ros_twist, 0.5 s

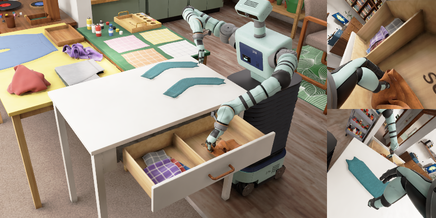R 391 -162 959, 0 0 -100, 48 88 0, 56, tips 13 5 105, 18 73 105, 3 74 105. L 687 333 755, -12 -3 -99, -96 -26 12, 3, tips 12 -25 105, 18 -40 105, 5 -42 107. Base. Camera 1619 1310 1853, -46 -70 -55, -84 54 2

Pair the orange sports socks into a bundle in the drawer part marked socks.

right_twist: {linear: {x: 0.000, y: 0.000, z: 0.000}, angular: {x: 0.00, y: 0.00, z: 0.00}}
right_gripper: {position: 0.056}
right_thumb: {thumb_x: 0.000, thumb_y: 0.000, thumb_z: 0.000}
right_index: {index_x: 0.000, index_y: 0.000, index_z: 0.000}
right_middle: {middle_x: 0.000, middle_y: 0.000, middle_z: 0.000}
left_twist: {linear: {x: -0.030, y: 0.000, z: 0.054}, angular: {x: 0.03, y: -0.15, z: -0.13}}
left_gripper: {position: 0.000}
left_thumb: {thumb_x: 0.000, thumb_y: 0.000, thumb_z: 0.000}
left_index: {index_x: 0.000, index_y: 0.000, index_z: 0.000}
left_middle: {middle_x: 0.000, middle_y: 0.000, middle_z: 0.000}
cmd_vel: {linear: {x: 0.000, y: 0.000}, angular: {z: 0.000}}
